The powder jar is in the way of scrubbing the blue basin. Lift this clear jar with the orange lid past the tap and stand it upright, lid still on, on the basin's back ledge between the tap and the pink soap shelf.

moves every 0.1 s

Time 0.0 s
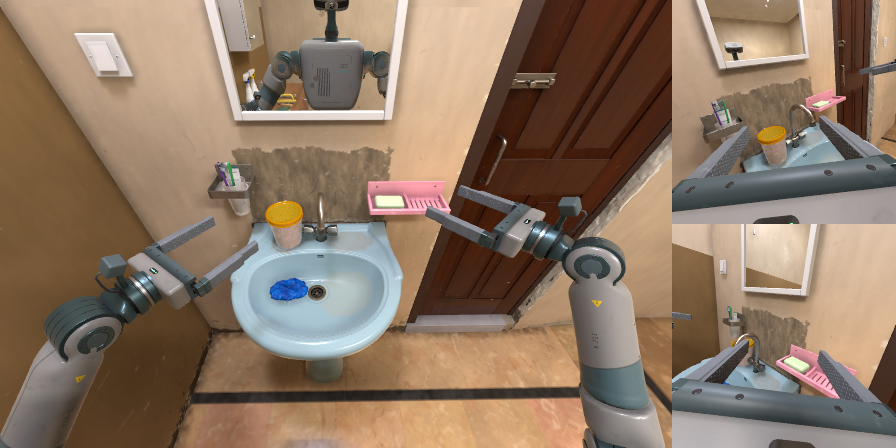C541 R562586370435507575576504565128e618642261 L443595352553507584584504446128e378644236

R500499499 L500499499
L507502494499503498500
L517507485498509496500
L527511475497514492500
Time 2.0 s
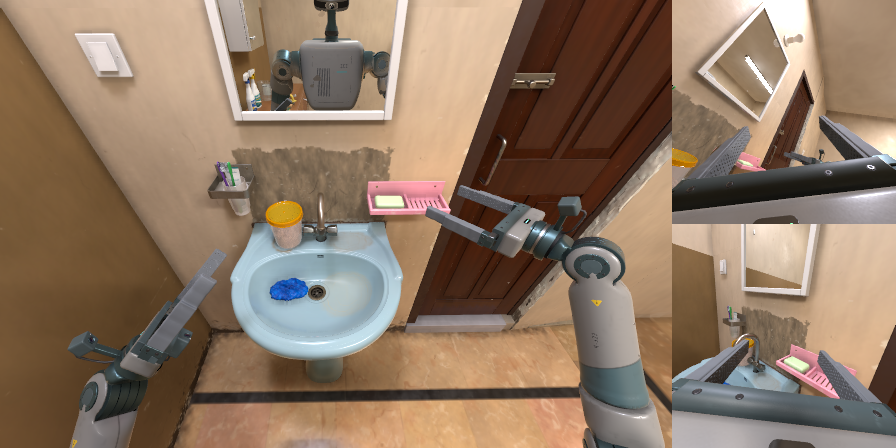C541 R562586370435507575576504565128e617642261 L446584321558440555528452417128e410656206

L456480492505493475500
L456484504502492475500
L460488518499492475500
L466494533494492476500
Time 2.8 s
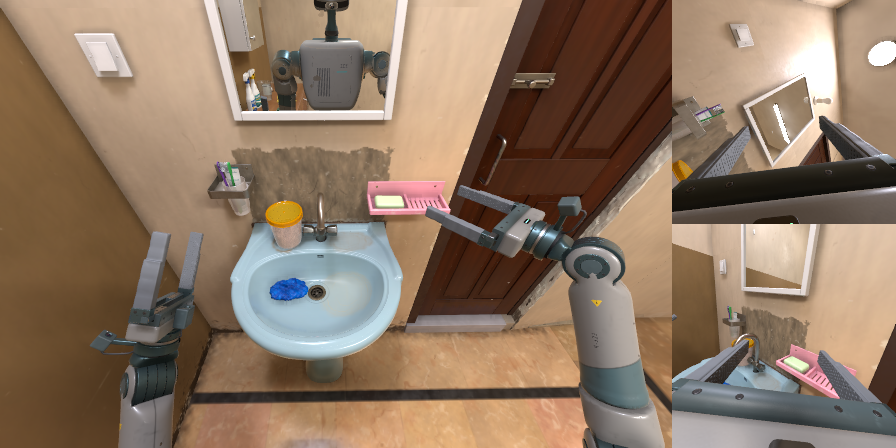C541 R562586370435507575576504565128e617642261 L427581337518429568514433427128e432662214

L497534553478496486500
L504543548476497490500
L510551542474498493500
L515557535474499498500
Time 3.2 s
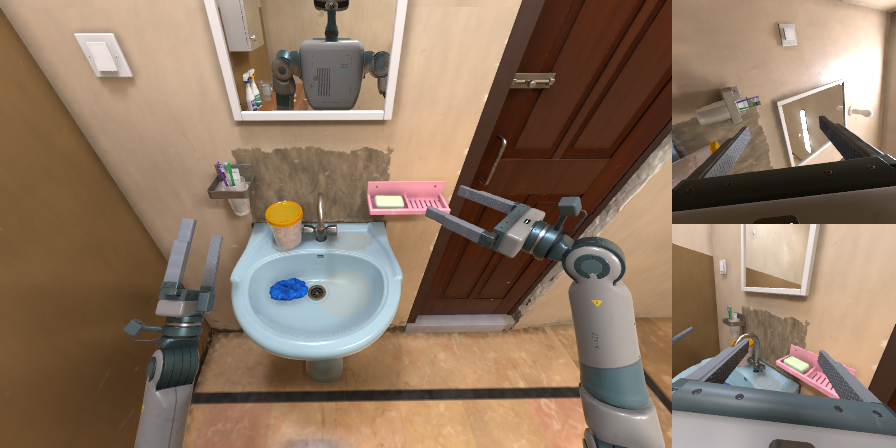C541 R562586370435507575576504565128e617642261 L428595354507449586506414449128e427662218

L518560528474500502500
L518555522477501507500
L518545517481501513500
L516533515486501518500
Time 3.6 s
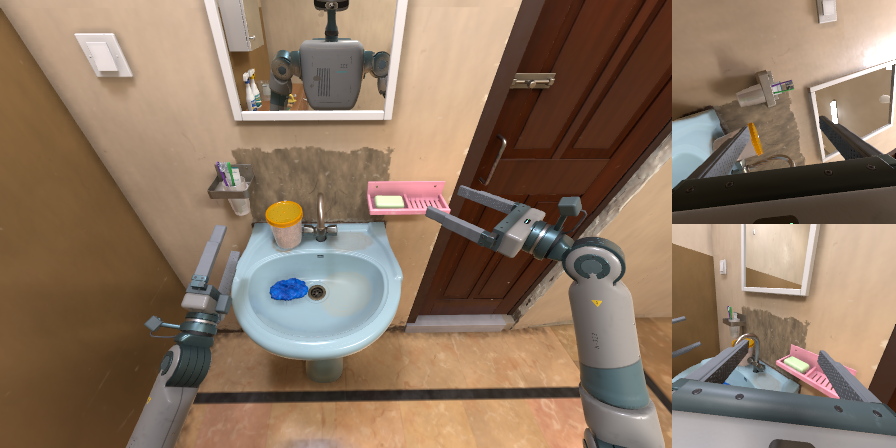C541 R562586370435507575576504565128e617642261 L434612362510471595513405470128e409658219

L515522514489500522500
L514515514492500525500
L514511514493501526500
L513510514494501526500
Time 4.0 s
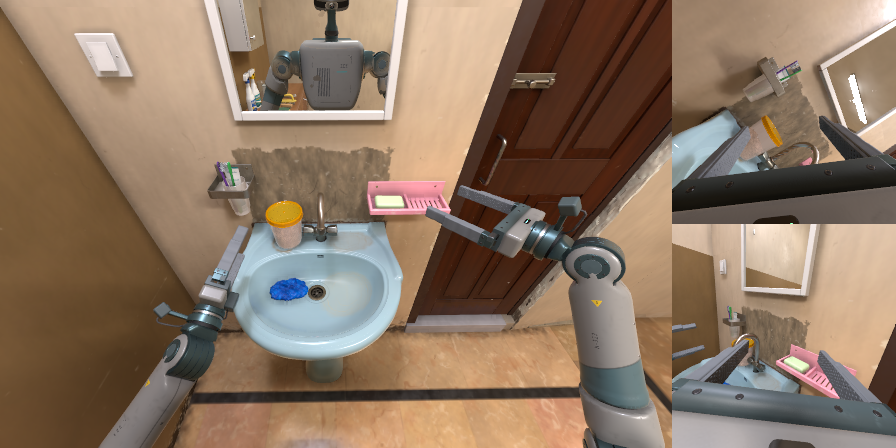C541 R562586370435507575576504565128e617642261 L439617366515482597534409478128e391652228

L513509514494501526500
L513510514494501526500
L513509514495501526500
L512510513495501526500
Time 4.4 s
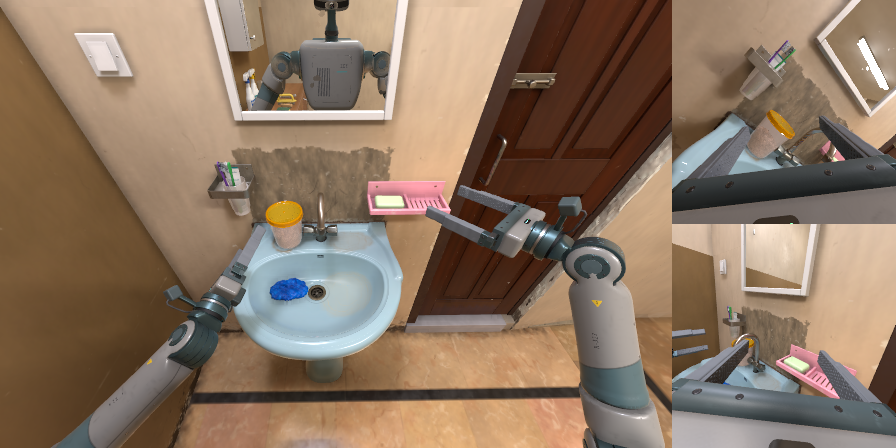C541 R562586370435507575576504565128e618642261 L443620371519494598561422483128e378643241

L512510513494501526500
L512509513494501526500
L512509514494501526500
L512509514494501526500
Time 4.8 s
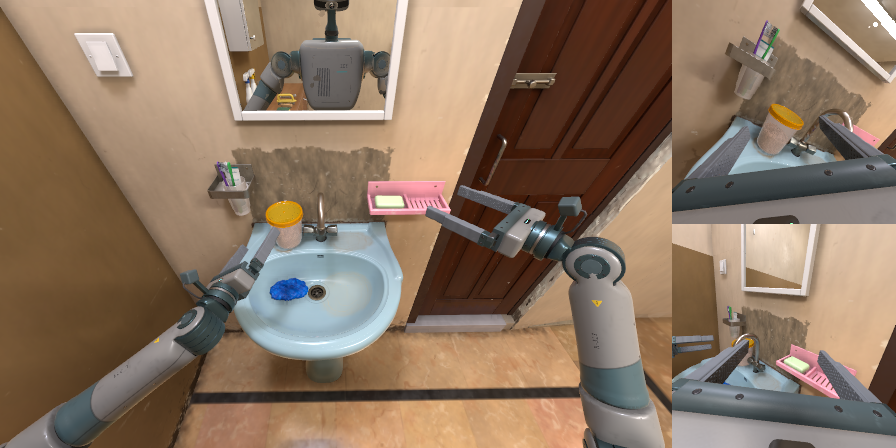C541 R562586370435507575576504565128e618642261 L447623376520505598580442487128e371636254

L512509514495501526500
L512509514495501526500
L511509513494501526500
L511509513494500526500
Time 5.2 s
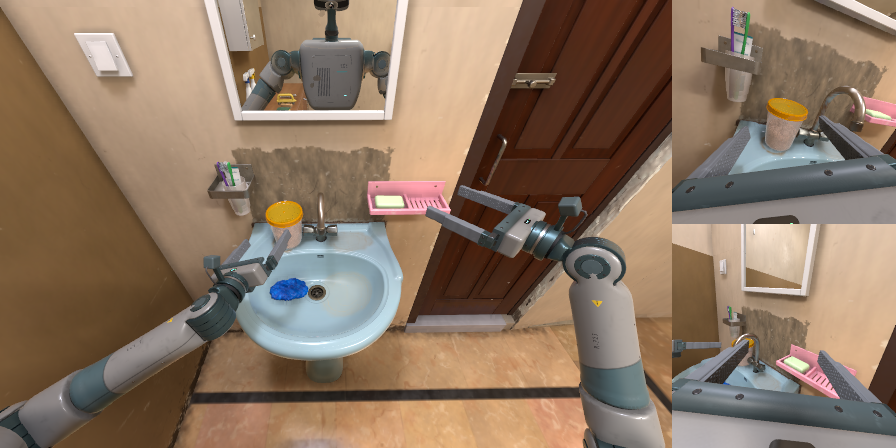C541 R562586370435507575576504565128e618642261 L451627380517516597593466489128e370630266

L511509513494500526500
L511509513494501526500
L511508513494501526500
L509506510495501521500
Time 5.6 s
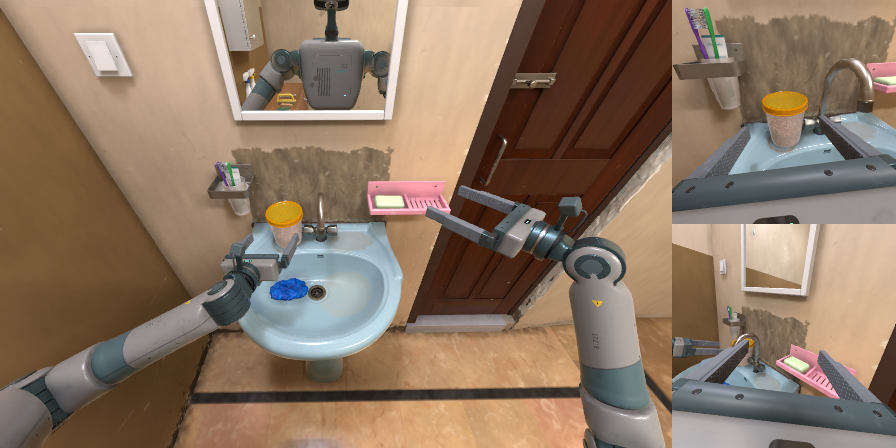C541 R562586370435507575576504565128e618642261 L454630385512526596599492490128e373626278

L506503506
hold
L500500500
hold
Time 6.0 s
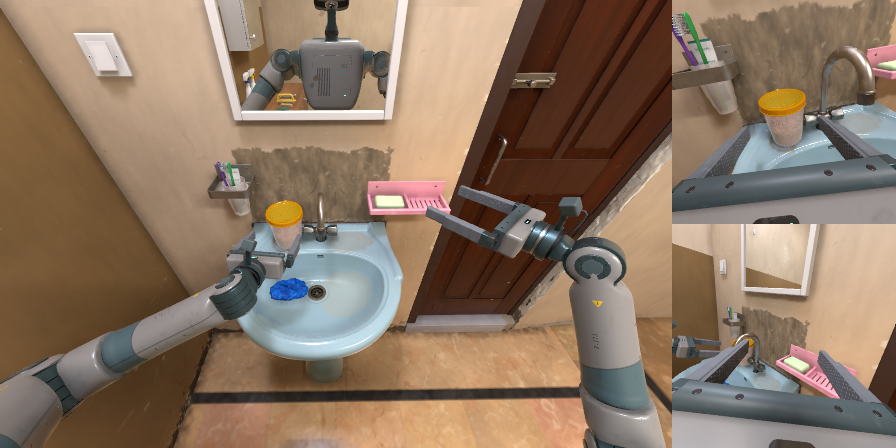C541 R562586370435507575576504565128e618642261 L455630386510529595599500490128e375625282

hold
hold
hold
hold
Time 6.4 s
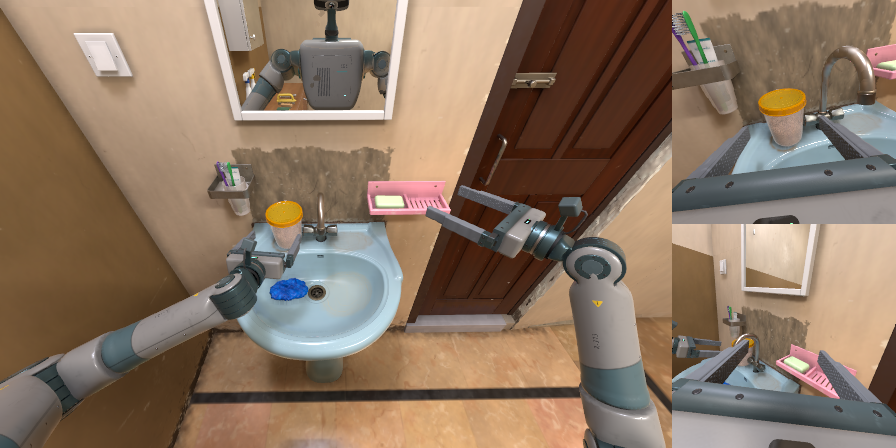C541 R562586370435507575576504565128e618642261 L455630386510529595599500490128e375625282

L500498498
hold
hold
hold
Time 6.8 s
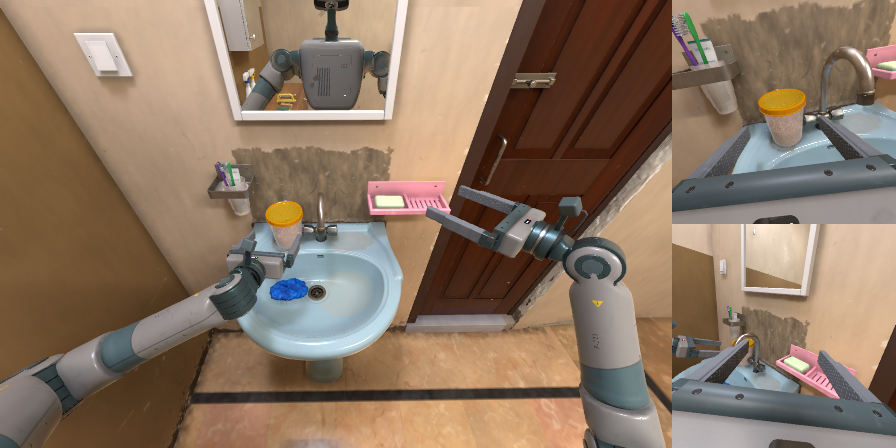C541 R562586370435507575576504565128e618642261 L455630386510529595599500490128e375625282

L500500501
L501503512
L503506527
L505511545
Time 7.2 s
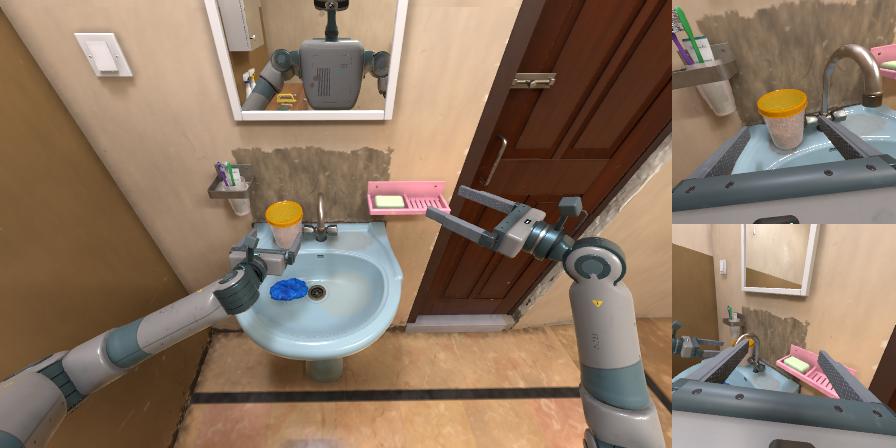C541 R562586370435507575576504565128e618642261 L456631391510529595599500490128e376625284

L507515557501500500500
L507515558
L506514552
L504510541
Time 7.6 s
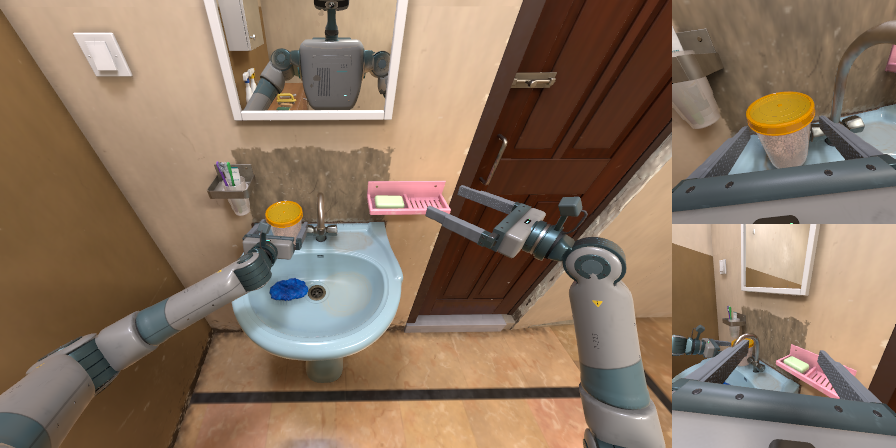C541 R562586370435507575576504565128e617642260 L458636406510528595599500490128e383625292

L503508531
L502504520
hold
hold
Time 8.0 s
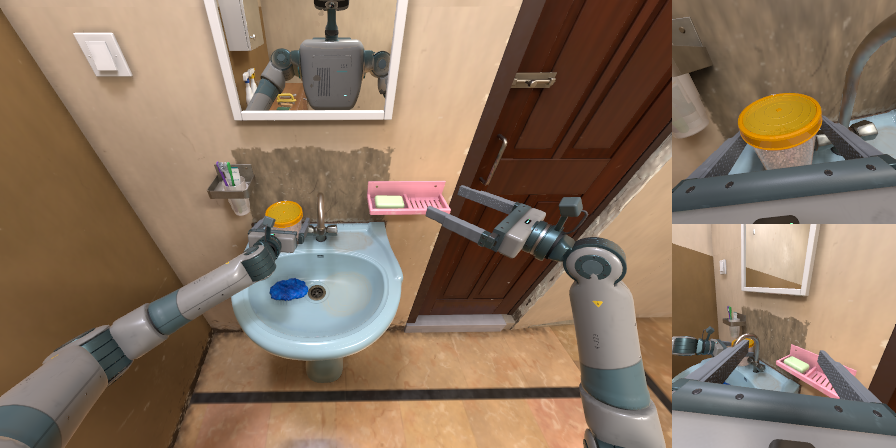C541 R562586370435507575576504565128e618642260 L459638415510528595599500490128e387624295

hold
hold
L500499499500500500496
hold
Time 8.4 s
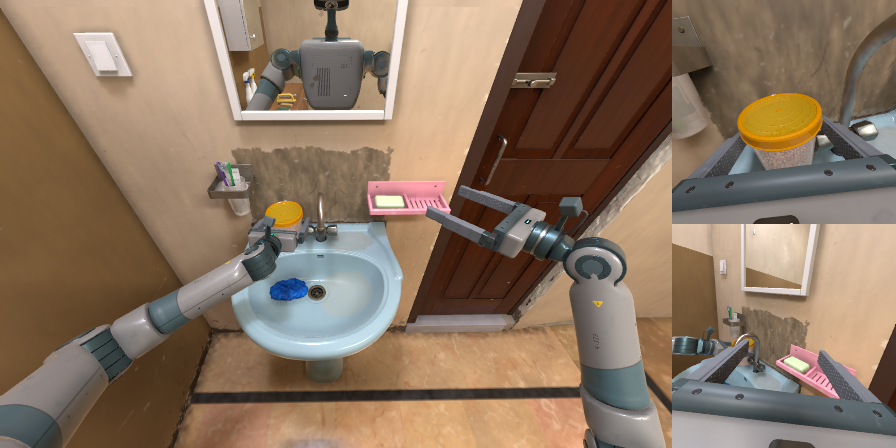C541 R562586370435507575576504565128e618642260 L459638415510528595599500490124e387624296

hold
L499499499500500500496
hold
L499499499500500500496
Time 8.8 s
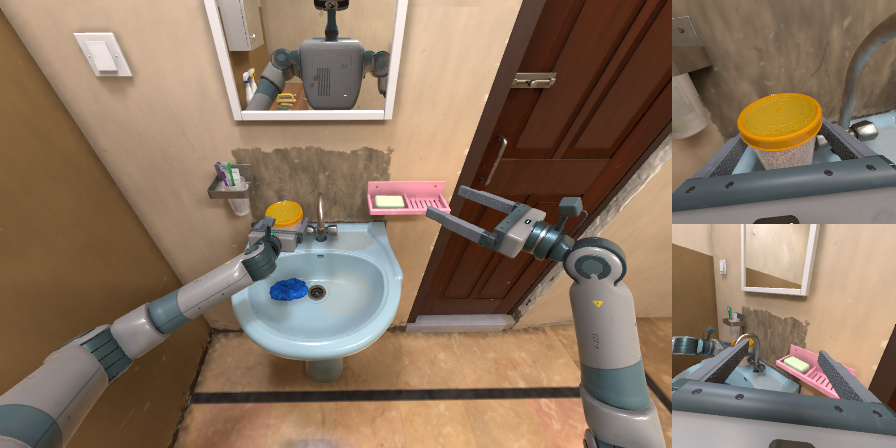C541 R562586370435507575576504565128e618642260 L459638415510528595599500490116e387624296

hold
L500499499500500500496
hold
L500499499500500500496
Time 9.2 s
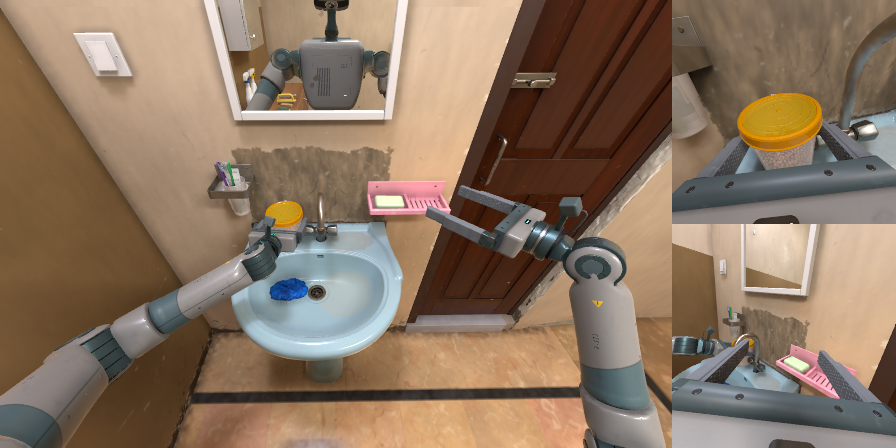C541 R562586370435507575576504565128e618642260 L459638415510529595599500490108e387624296

hold
L499499499500500500496
hold
L500498499500500500496
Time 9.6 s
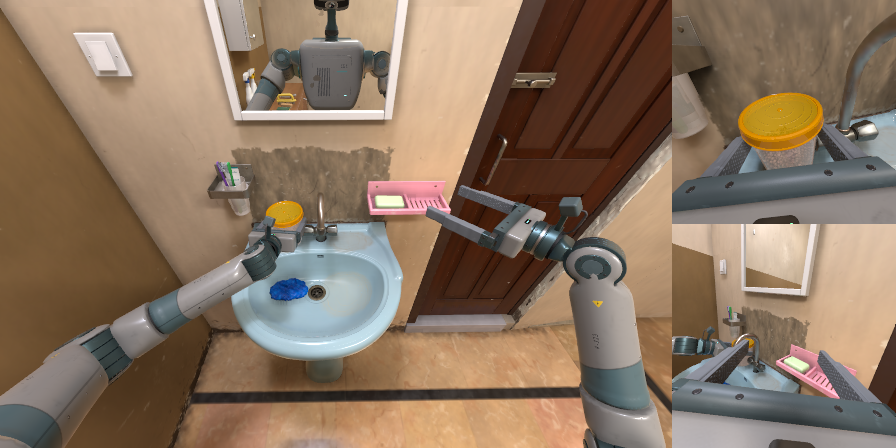C541 R562586370435507575576504565128e618642260 L459638415510529595599500490104e387624296

hold
hold
L500497498500500500496
L499490492
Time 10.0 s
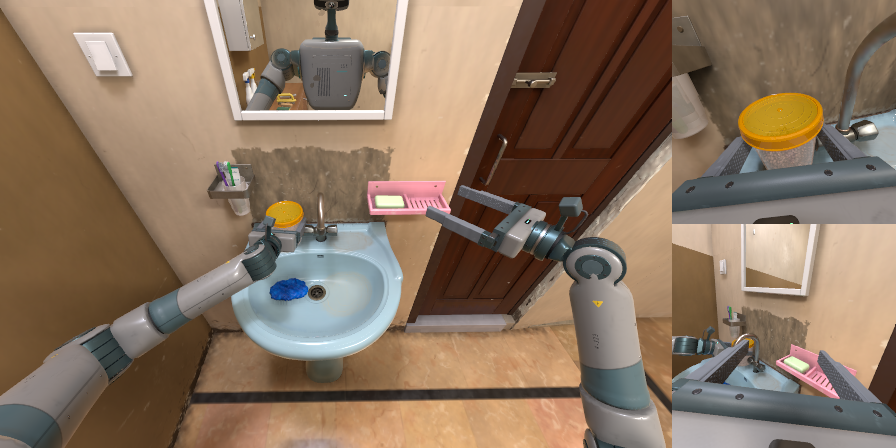C541 R562586370435507575576504565128e618642260 L459638415510529595599500490102e387624296

L499483483500500500505
L499481467e489503487
L499484450501499500500e487509479
L500489437501498500500e486513472
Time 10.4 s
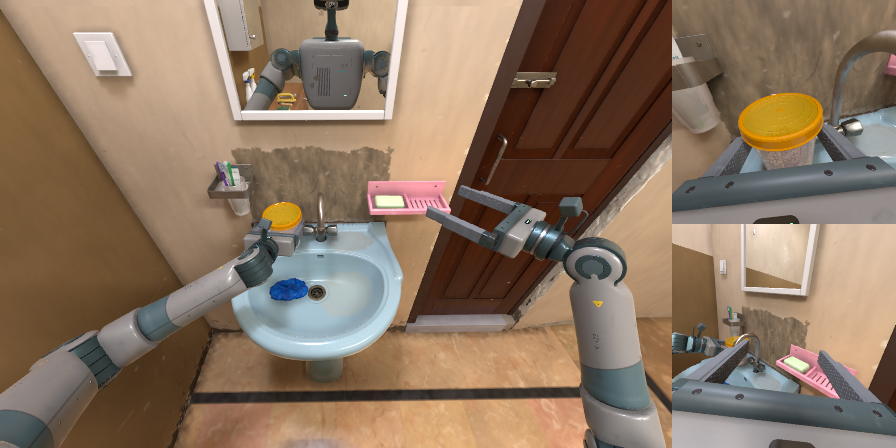C541 R562586370435507575576504565128e618642260 L459634407509529595599500490102e384624293

L501491430e487515469
L504492427501498499500e492516469
L508493427501497499500e498518472
L518493429e511522478
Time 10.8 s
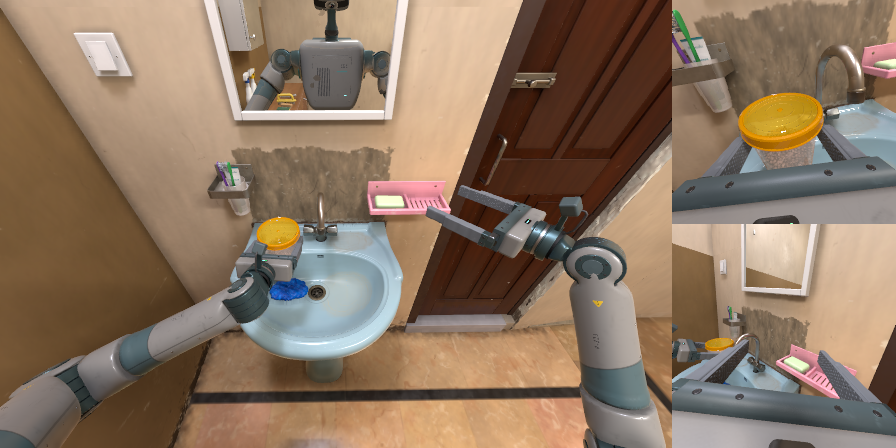C541 R562586370435507575576504565128e618642260 L460632382507529596600500493102e380629283

L528493434500497500500
L542494443500496500500
L553495454500496500500
L562496468500495499500
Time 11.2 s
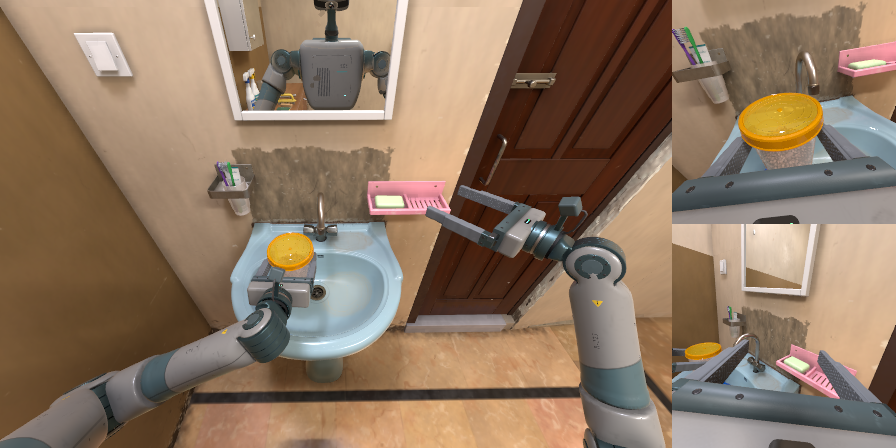C541 R562586370435507575576504565128e618642261 L473630366503529596600501496102e391638280

L568497480500495499500
L571498492500495499500
L572498502500495499500
L568499515501495499500
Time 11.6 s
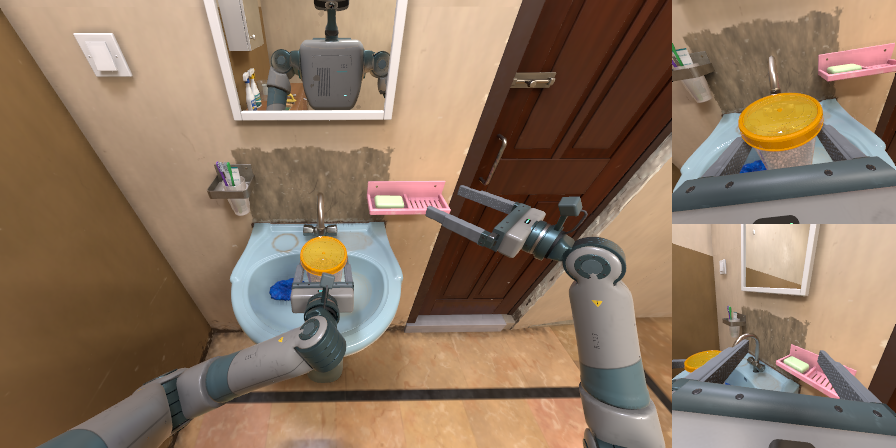C541 R562586370435507575576504565128e617642261 L494630364498529596600500503102e417646285

L562500528501496499500
L550501543500496500500
L538502554500497500500
L523503561
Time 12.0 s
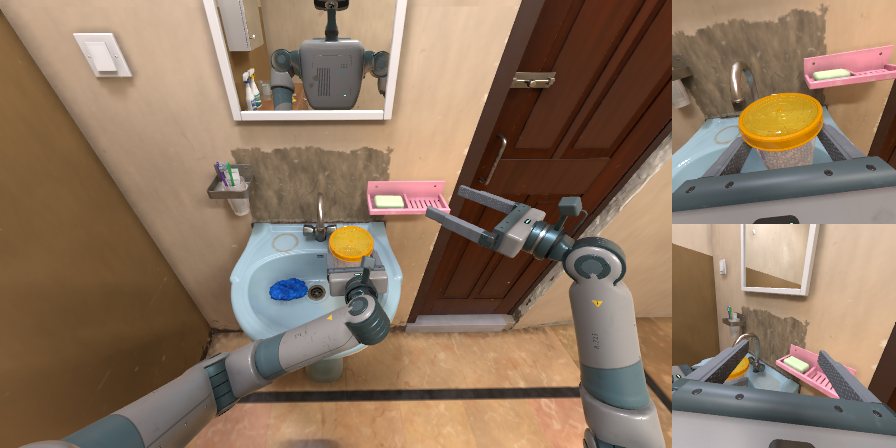C541 R562586370435507575576504565128e617642261 L510631377493528596600500508102e437645292

L511503562500498499500
L503502553
L499501541
L498500525
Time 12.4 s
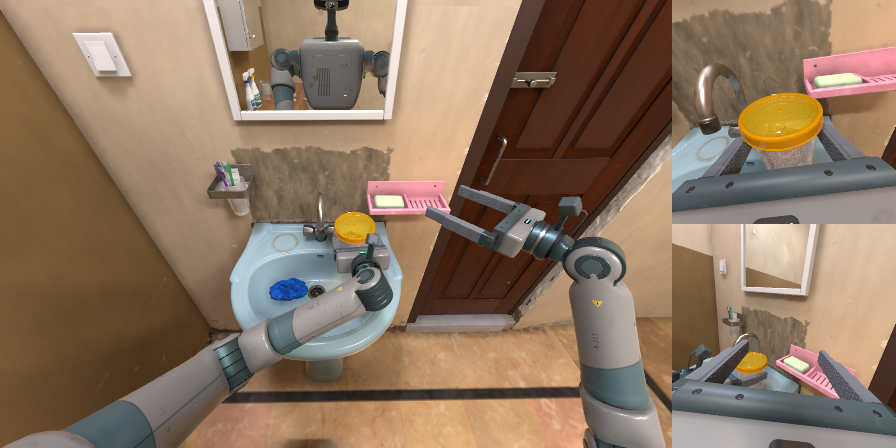C541 R562586370435507575576504565128e617642260 L512632393491529595600499509102e442639299

L497499512500500500500
hold
hold
hold
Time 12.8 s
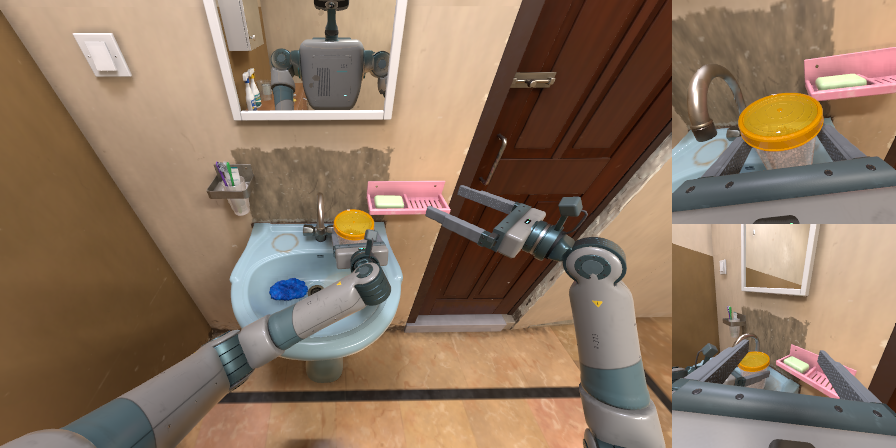C541 R562586370435507575576504565128e617642260 L512632395491529595600499509102e442638300

hold
hold
hold
hold
